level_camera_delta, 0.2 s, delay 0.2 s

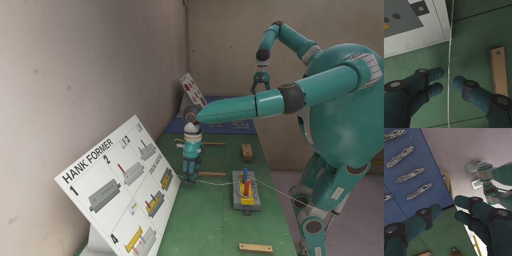R 380 304 1344, 0 100 0, 88 0 -47, 16, tips 0 -17 145, 12 16 147, -12 16 147. L -9 456 759, -3 100 0, 43 1 90, 12, tips 0 16 145, 12 -14 146, -12 -14 146. Base. Camera 494, -1 33 94, 100 3 0

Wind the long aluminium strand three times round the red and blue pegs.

R500500500500500500501t500500500i500500500m500500500 L500503500500500500501t500500500i500500500m500500500 B500500500
